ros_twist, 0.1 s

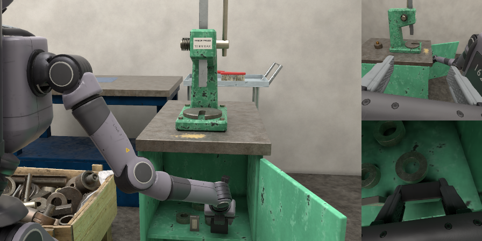R 342 -622 503, 68 0 -73, 0 -100 0, 59. L 331 64 1114, 4 -98 -20, -99 -1 -16, 94. Camera -837 -627 1121, 97 11 -23, 11 -99 0

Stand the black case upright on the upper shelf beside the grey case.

right_twist: {linear: {x: 0.000, y: 0.000, z: 0.000}, angular: {x: 0.00, y: 0.00, z: 0.00}}
right_gripper: {position: 0.081}
left_twist: {linear: {x: 0.000, y: 0.000, z: 0.000}, angular: {x: 0.00, y: 0.00, z: 0.00}}
left_gripper: {position: 0.094}
